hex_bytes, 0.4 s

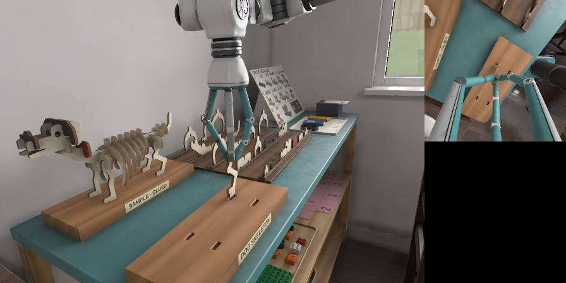R 28 208 577, 0 100 0, 85 0 -52, 4, tips 0 -7 199, 7 6 200, -7 6 199. Base. Camera 342, -1 29 96, 100 5 0

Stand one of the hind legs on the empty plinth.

8087F880C800800800F19800800800800800800800800800800800800
